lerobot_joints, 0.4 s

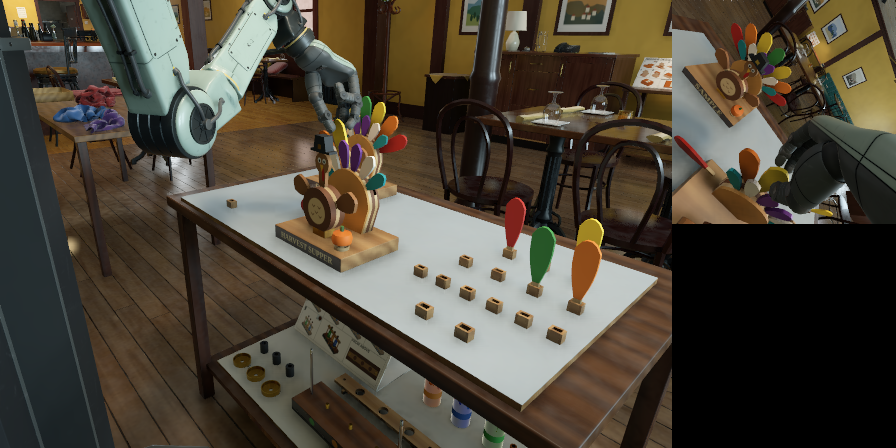R joints -70 13 113 -32 -98 7, 355 435 254, 24 -28 -93, 73 69 -2, 24, tips 20 34 149, 30 77 150, 9 78 150, -13 51 74. Torso joints 698. Base. Camera 370 -538 420, -2 93 -38, 100 2 1
{"j1.pos": -70.4, "j2.pos": 13.0, "j3.pos": 113.4, "j4.pos": -32.2, "j5.pos": -97.6, "j6.pos": 6.7, "grip.pos": 21, "thumb_x.pos": 19.8, "thumb_y.pos": 34.3, "thumb_z.pos": 148.7, "index_x.pos": 30.5, "index_y.pos": 77.4, "index_z.pos": 149.7, "middle_x.pos": 8.6, "middle_y.pos": 77.8, "middle_z.pos": 149.8, "ring_x.pos": -13.2, "ring_y.pos": 50.6, "ring_z.pos": 73.9, "t1.pos": 698.1, "forward.pos": 0.0, "left.pos": 0.0, "turn_left.pos": 0.0}

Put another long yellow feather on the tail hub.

{"j1.pos": -68.9, "j2.pos": 17.4, "j3.pos": 116.8, "j4.pos": -31.5, "j5.pos": -103.5, "j6.pos": 2.4, "grip.pos": 21, "thumb_x.pos": 19.9, "thumb_y.pos": 34.1, "thumb_z.pos": 148.7, "index_x.pos": 30.5, "index_y.pos": 78.0, "index_z.pos": 149.7, "middle_x.pos": 8.6, "middle_y.pos": 78.4, "middle_z.pos": 149.9, "ring_x.pos": -13.2, "ring_y.pos": 48.5, "ring_z.pos": 79.0, "t1.pos": 698.0, "forward.pos": 0.0, "left.pos": 0.0, "turn_left.pos": 0.0}
